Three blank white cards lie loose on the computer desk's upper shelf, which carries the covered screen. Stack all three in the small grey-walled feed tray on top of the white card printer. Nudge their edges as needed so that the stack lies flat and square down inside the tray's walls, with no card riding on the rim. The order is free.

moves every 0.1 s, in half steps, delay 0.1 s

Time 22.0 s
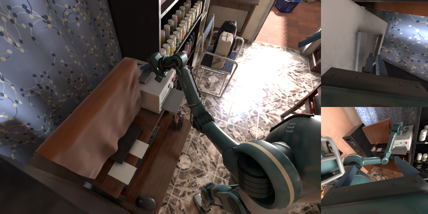C555 R625575357411538476483522596110e707620387 L480632406425556536449417524010e552654344

L501500498494500487500
L503498499496500490500
L513498494
L524494488500500500514
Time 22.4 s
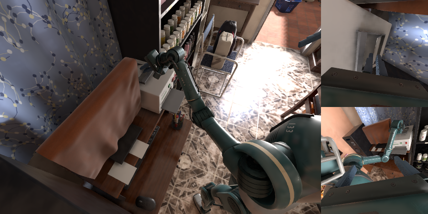C555 R625575357411538476483522596110e707620387 L480632406431564533442423528010e551650346

L529486486505502504500
L527476487510506508500
L526470484512512513500
L528468479515518517500
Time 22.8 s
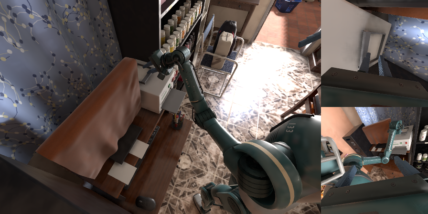C555 R625575357411538476483522596110e707620387 L486628403429559539447419526024e556655344

L530480469517524518500e512554470
L531494461515528517500e511562461
L531504456512528518500e512564455
L531508456512530518500
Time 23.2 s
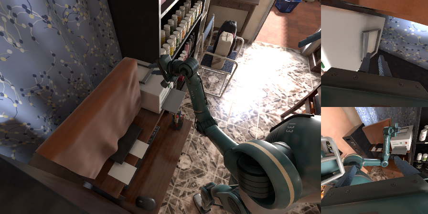C555 R625575357411538476483522596110e707620387 L493625395431544558463410525024e559668337

L529512454513532516500
L529512449511532515500
L527512444512532513500
L523514438513532512500
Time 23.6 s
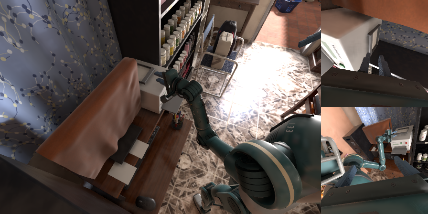C555 R625575357411538476483522596110e707620387 L500627385443530576481405523024e560680325

L518516429511534509500
L515518424510534506500e480538436
L512516427511532504500
L509514435509530504500
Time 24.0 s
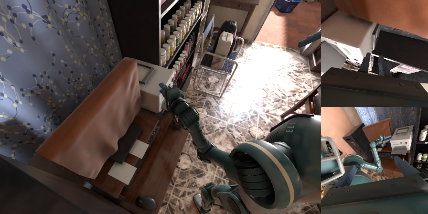C555 R625575357411538476483522596110e707620387 L504630369462519590493402517024e558688311

L506510448506522502500
L503508467504514500500
L502504484503508499500
L500502496
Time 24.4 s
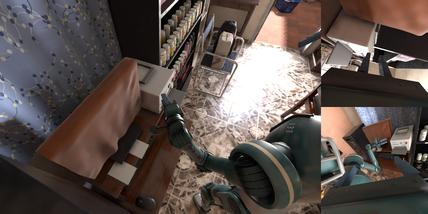C555 R625575357411538476483522596110e707620387 L506632359475514596497401513024e556690306

hold
hold
hold
L498502499
L496504499502500501500e499504487
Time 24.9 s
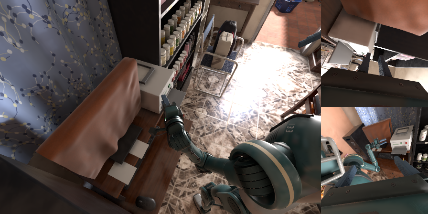C555 R625575357411538476483522596110e707620387 L506632359476514596497401513024e556690306

L490506498504500501500e498508473
L484508496506500502500e494512461
L481510493507500503500e493516448
L478512489510500502500e493516432
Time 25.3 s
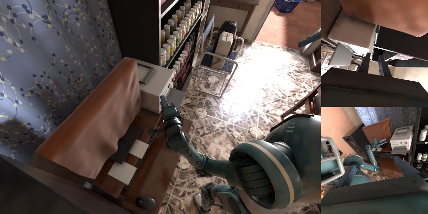C555 R625576357411538476483522596110e707620387 L503634358476510596498401510024e555693297

L476514486511498500500e491514421
L471514480513498499500e491512410
L470514473516498498500e492506402
L478522469518500499500e506502399
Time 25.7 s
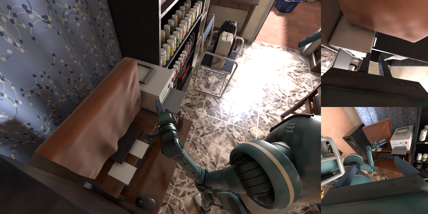C555 R625575357411538476483522596110e707620387 L497637354475502597498400501024e553695278

L496532466518504503500e533500403
L508542458517502505500e559496407
L507546445517494505500e575490411
L497548432516484502500e578482413
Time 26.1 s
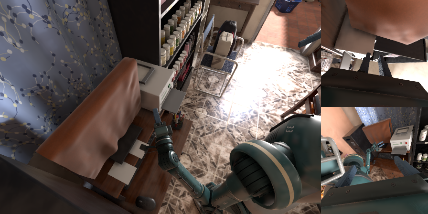C555 R624575357411538476483522596110e707620387 L497644346476488596500401488024e564694257

L484550418513476501500e576472414
L471552406509468499500e572464419
L465554400503462497500e567458426
L464556393495460496500e563452435
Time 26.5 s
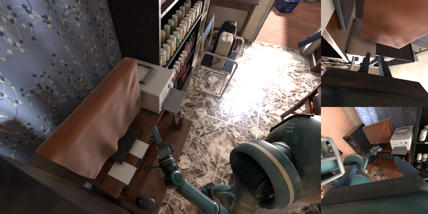C555 R625575357411538476483522596110e707620387 L492655327456481588503402480024e580687239

L465556389491458494500e557450443
L469552390488460493500e550450451
L475550397485464494500e542452459
L479542407485468494500e535458467
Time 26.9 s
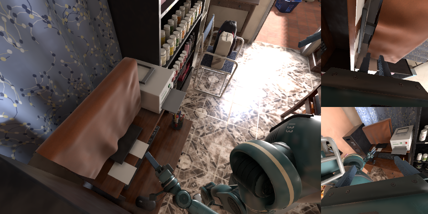C555 R625575357411538476483522596110e707620387 L485667303431490572504401489024e591676228

L486534421485472494500e529466475
L492524441489480496500e522474483
L496516462493488497500e513482490
L497508481496494499500
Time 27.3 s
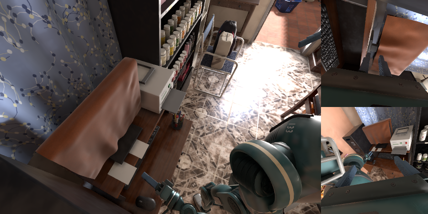C555 R625575357411538476483522596110e707620387 L483674287419499559501400499024e596670224

hold
hold
hold
hold
L486506507
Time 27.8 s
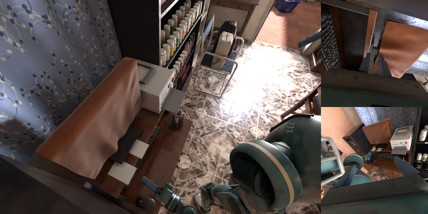C555 R625575357411538476483522596110e707620387 L482675286418500558500400500024e596669224

L471510514
L458514518
L454516518
L462514515
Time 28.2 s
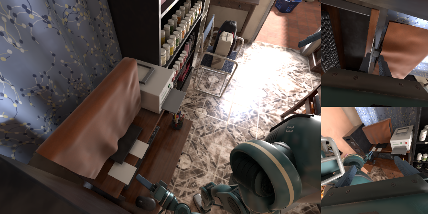C555 R625575357411538476483522596110e707620387 L474678289418500558500400500024e586673224

L474510511
L487506506
hold
hold
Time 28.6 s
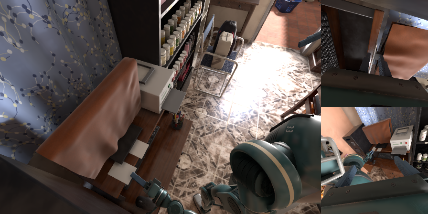C555 R625575357411538476483522596110e707620387 L471679291418500558500400500024e582675224

hold
L497500501
L492500503
L490500504
L490500504
L491500505
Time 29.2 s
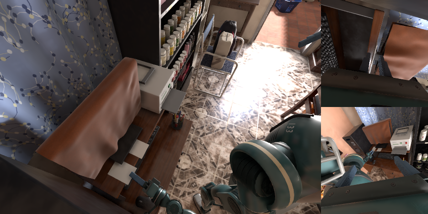C555 R625575357411538476483522596110e707620387 L469679291418500558500400500024e579675224

L491500505
L490500504
L500500500
hold
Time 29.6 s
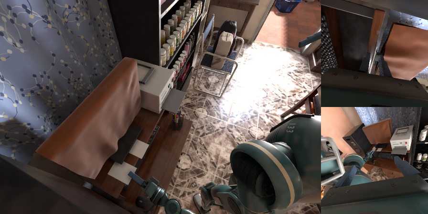C555 R625575357411538476483522596110e707620387 L468679292418500558500400500024e578675223

hold
hold
hold
hold
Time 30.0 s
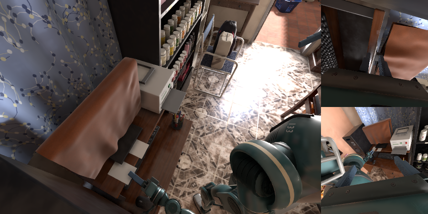C555 R625575357411538476483522596110e707620387 L468679292418500558500400500024e578675223

L501500498500500500491
L503500499500500500476
L503500499
hold
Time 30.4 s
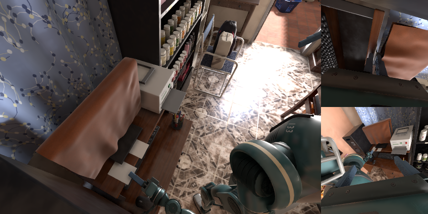C555 R625575357411538476483522596110e707620387 L468679292418500558500400500001e579675223

hold
hold
hold
L519500490
L538498481
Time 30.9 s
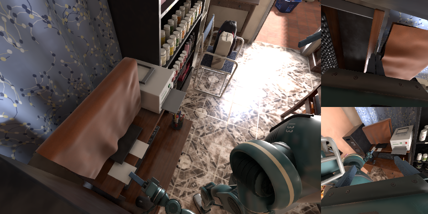C555 R624575357411538476483522596110e707620387 L469679292418500558500400500000e581675224

L550496477
L556496479500502500500
L552492493500510500500
L545488512500520500500
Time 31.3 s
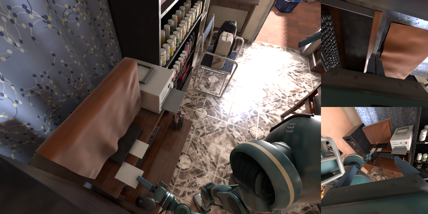C555 R625575357411538476483522596110e707620387 L480678287419500559500400500000e595672226

L535484531502530501500
L529482540501536498500
L525482545500536500500
L525482545500536500500e464496483
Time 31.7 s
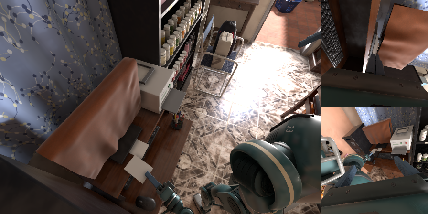C555 R625575357411538476483522596110e707620387 L488675294435500576499400500000e591668221

L525480545500536500500
L523476546500536500500e452500485
L518472546500536500500e444504488
L515466547500536500500e434500488
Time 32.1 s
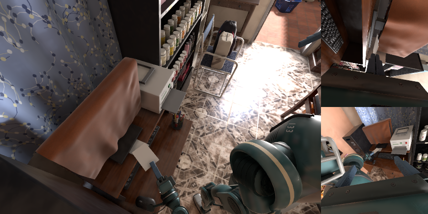C555 R625576357411538476483522596110e707620387 L493670304457500590500400500000e581669218

L513456548498536499500e425502493
L508448551498536499500e413500497
L502442553498536499500
L500438554497536501500
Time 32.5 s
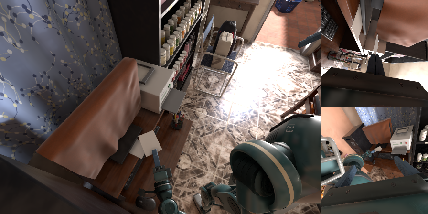C555 R625575357411538476483522596110e707620387 L495660315484501599500400501000e561667217

L500436554497534501500
L500436554498534499500e393482526
L498438558496534499500e392488543
L498440564496534500500
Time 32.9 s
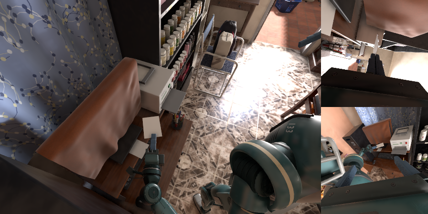C555 R625575357411538476483522596110e707620387 L495646327511504599500400504000e537663222

L502450576497530501500
L505462588500524500500
L507474595500520500500e413456562
L506482597499516502500
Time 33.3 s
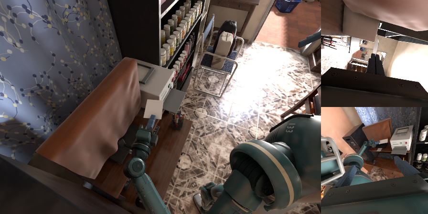C555 R625575357411538476483522596110e707620387 L496636345532505595501400505000e515655235

L507488589497512501500
L506490576500510500500
L503494557500506500500
L501496539500504500500e479488535
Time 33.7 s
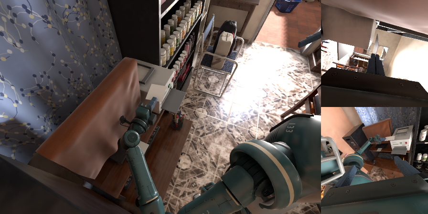C555 R625575357411538476483522596110e707620387 L497633363542507591503400506000e503646247

L501500518e492502520
Le500504506
L500502500
hold
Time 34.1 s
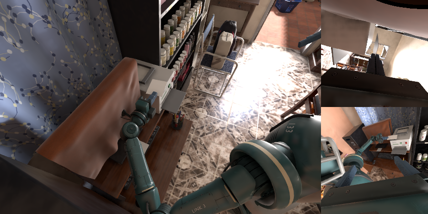C555 R625575357411538476483522596110e707620387 L497632367543507590503400506000e502646250

L502504501
L504514501
L504526501
L504528501499502502500
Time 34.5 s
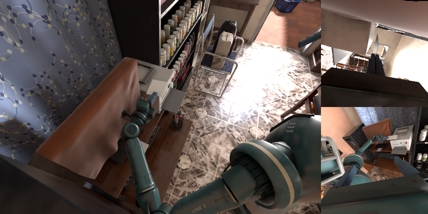C555 R625575357411538476483522596110e707620387 L498634367543507590503400506000e503648249

L504524501499502502524
L502514501
hold
hold
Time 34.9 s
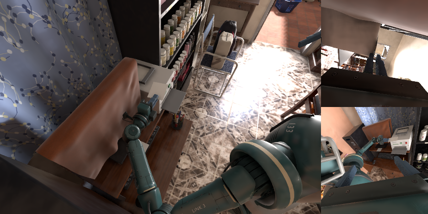C555 R625575357411538476483522596110e707620387 L498639367543507590504400506017e503649250

hold
hold
hold
Le506522507
Le515544517
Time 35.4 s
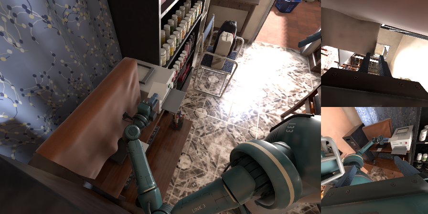C555 R625575357411538476483522596110e707620387 L498639367543507590504400507024e504651250

Le520554525
L502500501e523554529
Le522552531
L504502500498494499500e520536515
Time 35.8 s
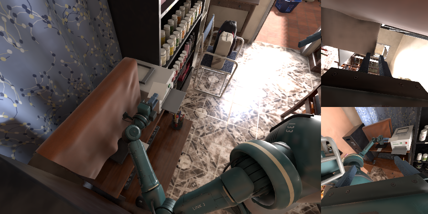C555 R625575357411538476483522596110e707620387 L498639367543507590504400506024e508662256

L507502499498486499500
L510504496500478500500
L516504493500472500500
L516504493497466501500
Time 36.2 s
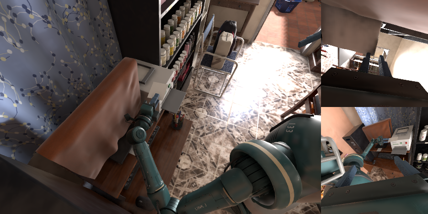C555 R625575357411538476483522596110e707620387 L500639366532508595502400507024e513665251

L515504495497464501500
L513504499500466500500
L510504502500468500500e497472469
L511502504502472501500e502490486
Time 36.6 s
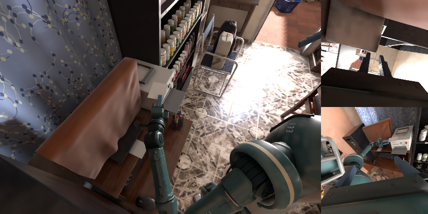C555 R625575357411538476483522596110e707620387 L503640366506509599500400509024e514661241

L511500509504472501500e520538515
L507500509502468501500e543580543
L504500512502464501500e558596564
L504500512504464501500
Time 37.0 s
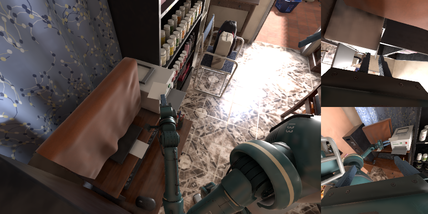C555 R624575357411538476483522596110e707620387 L506640367484507598499400507024e522674249

L504500512504464501500
L504500512502462501500
L502498512501462503500
L503498510501464503500e569542580
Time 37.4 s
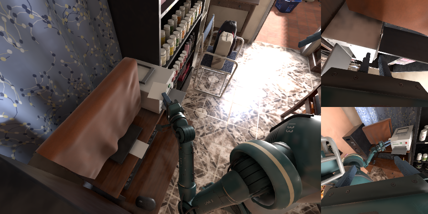C555 R624575357411538476483522596110e707620387 L507640370457505590498400504024e538690268

L501500509501464503500e569532575
L501500509502462501500e574524573
L501500509502462501500
L503498508501464503500
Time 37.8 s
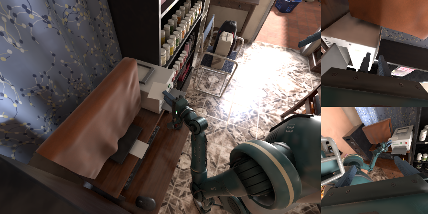C555 R624575357411538476483522596110e707620387 L507640372434503575498400502024e554695284

L501500507501464503500
L501500507501462503500
L504498506501462503500e549492554
L504498506501464503500e522488548
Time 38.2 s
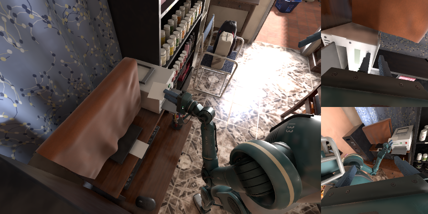C555 R625575357411538476483522596110e707620387 L507640374416502554498400501024e567694297

L502500505501466503500e501488539
L503500503501470503500
L502498501500478500500e498490527
L502498501500486500500
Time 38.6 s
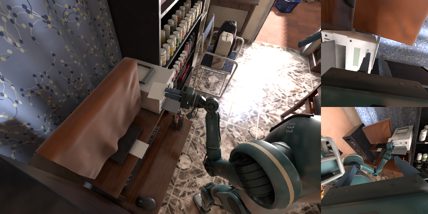C555 R624575357411538476483522596110e707620387 L508640375405500532500400500024e568692304

Le490498509
L500502500500498500500
hold
hold
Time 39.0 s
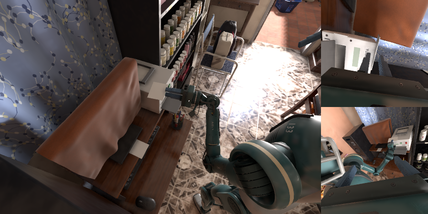C555 R625575357411538476483522596110e707620387 L508640375404500528500400500024e567692305

L488498502500500500491
L479496504500498500476
L483496504
hold
